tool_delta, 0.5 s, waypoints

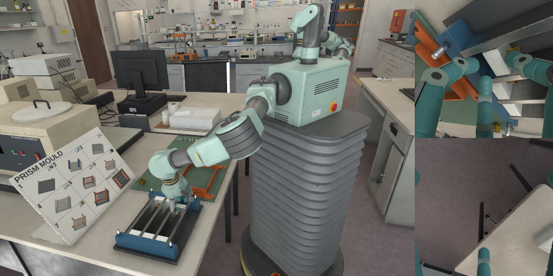R 491 319 1372, 0 100 0, -98 0 22, 142, tips 0 -82 147, 71 41 147, -71 41 147. L -136 623 733, 11 93 34, -27 36 -89, 28, tips 0 35 146, 13 -7 149, -15 -6 149. Base. Camera 692, -3 44 90, 100 6 0

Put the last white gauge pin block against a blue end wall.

R499501500500500500500 L499479506511499500493t500500500i495502497m506501497 B500500500
